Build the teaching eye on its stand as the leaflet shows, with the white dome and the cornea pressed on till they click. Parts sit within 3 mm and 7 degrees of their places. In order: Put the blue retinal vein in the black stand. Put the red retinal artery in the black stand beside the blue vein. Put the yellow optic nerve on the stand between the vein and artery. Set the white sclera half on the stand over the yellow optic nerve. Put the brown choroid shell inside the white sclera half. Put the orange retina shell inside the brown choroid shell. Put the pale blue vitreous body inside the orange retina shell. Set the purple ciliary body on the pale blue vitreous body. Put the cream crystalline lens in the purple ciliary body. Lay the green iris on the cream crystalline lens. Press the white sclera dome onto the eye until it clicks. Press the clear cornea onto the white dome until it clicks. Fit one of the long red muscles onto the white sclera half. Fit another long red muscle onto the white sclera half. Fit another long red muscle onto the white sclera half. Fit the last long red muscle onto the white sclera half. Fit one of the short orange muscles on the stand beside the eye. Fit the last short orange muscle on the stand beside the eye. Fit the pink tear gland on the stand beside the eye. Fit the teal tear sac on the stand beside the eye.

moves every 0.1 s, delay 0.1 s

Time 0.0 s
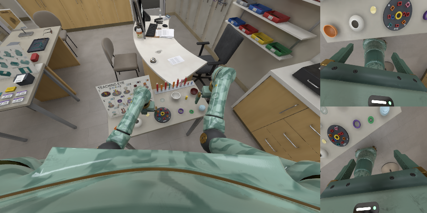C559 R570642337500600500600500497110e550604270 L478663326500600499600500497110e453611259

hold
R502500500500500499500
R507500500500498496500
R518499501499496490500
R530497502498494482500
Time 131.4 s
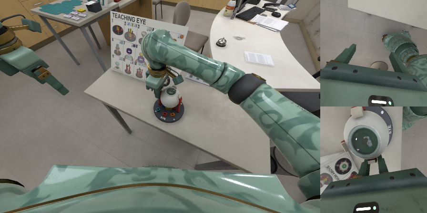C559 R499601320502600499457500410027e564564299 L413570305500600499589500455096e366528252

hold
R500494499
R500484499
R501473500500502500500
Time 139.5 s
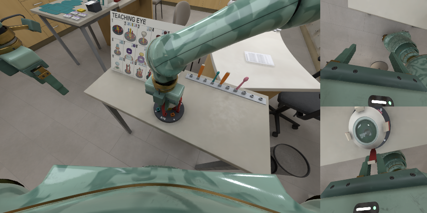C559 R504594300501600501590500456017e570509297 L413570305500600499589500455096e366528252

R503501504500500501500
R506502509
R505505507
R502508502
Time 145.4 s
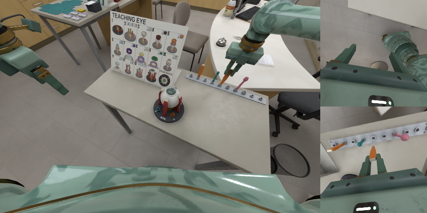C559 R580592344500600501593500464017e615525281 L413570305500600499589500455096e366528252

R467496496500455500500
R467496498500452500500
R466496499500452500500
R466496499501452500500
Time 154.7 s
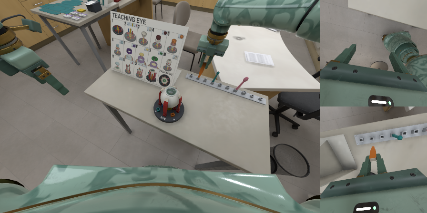C559 R554593359501600501593500464017e590523296 L413570305500600499589500455096e366528252

R480495439499481500500
R479497438499480500500e519486485
R479497439499480500500
R479496439499481501500
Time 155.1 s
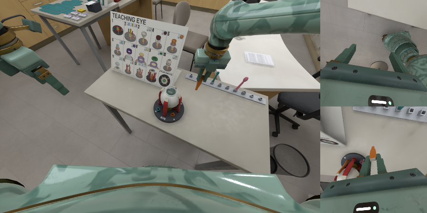C559 R545591330501600502600499494017e601516289 L413570305500600499589500455096e366528252

R478497439499481500500
R473499444499481500500
R467501451499483500500
R461505465499487500500
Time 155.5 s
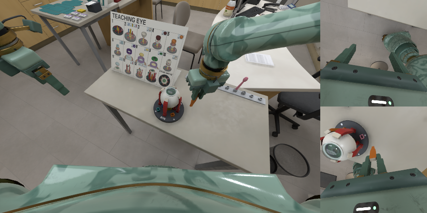C559 R535590306500600502598500522017e602512287 L413570305500600499589500455096e366528252

R457508480499491501500
R462508493499495501500
R471506502
R484504503
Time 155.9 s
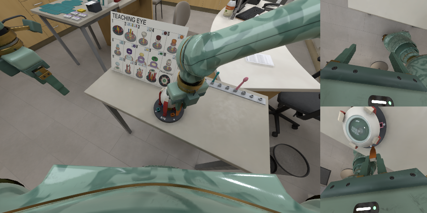C559 R519593298500600501594500533017e588511294 L413570305500600499589500455096e367528252

hold
hold
hold
R500500504
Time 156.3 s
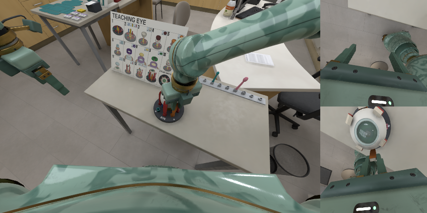C559 R516593299499600501594500533017e584512295 L413570305500600499589500455096e366528252

R500502508501500499500
R500505507
R500508502
R500511499
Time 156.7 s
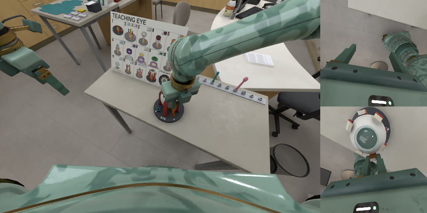C559 R516595302500600502594499533017e584513296 L413570305500600499589500455096e366528252

R500512499
R500511500
R500510500
R500506500
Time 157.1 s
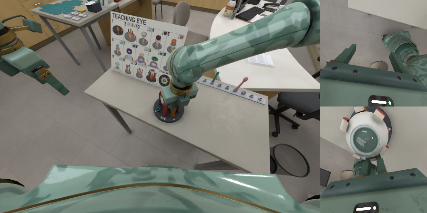C559 R516600302500600502594499533017e583517297 L413570305500600499589500455096e366528252

hold
hold
hold
R500502499500500500510
R500502499500500500508
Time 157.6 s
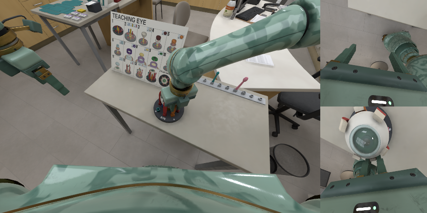C559 R516601302500600502594499533017e583517298 L413570305500600499589500455096e366528252

hold
hold
R501493500
R501483500
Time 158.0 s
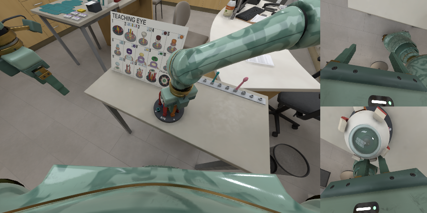C559 R516601301500600502594499533025e583518298 L413570305500600499589500455096e366528252

R502473500
R505465502500501500500
R516465507500504500500
R531472513499508500500
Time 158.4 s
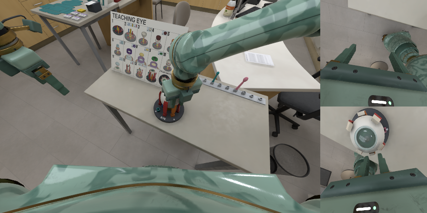C559 R517591302500600502595499533025e585511295 L413570305500600499589500455096e366528252

R545483519499511500500
R554494524499513500500
R557501525500515500500
R558504525500515499500
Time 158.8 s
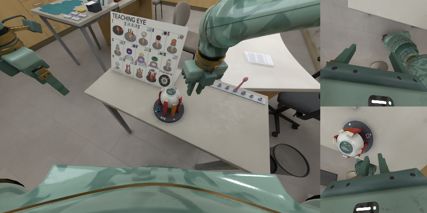C559 R535583310500600501598500518025e601508286 L413570305500600499589500455096e366528252

R559504526500515499505
R559504526500515499500
R559505526500515499500
R559505526500515500500
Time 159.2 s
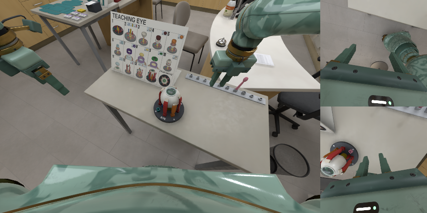C559 R560584322500600500600500495030e615513277 L413570305500600499589500455096e366528252

R559504526500515500500
R559504526500515499500
R558505525500514499500
R556507525500514499500
